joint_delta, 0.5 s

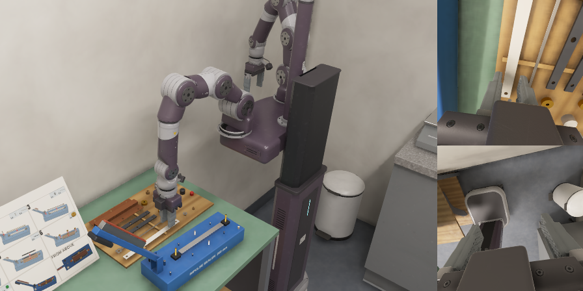R joints 20 4 20 129 0 27 -21, 303 -279 252, 0 0 -100, 0 -100 0, 94. L joints 85 47 23 106 -3 4 8, 88 515 51, 0 -1 -100, 100 0 0, 26. Torso joints 788. Base. Camera -810 1409 1127, 52 -68 -51, -77 -63 5

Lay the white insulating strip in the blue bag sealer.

R500500500500500500501500 L502540504474536479465500 B500500500
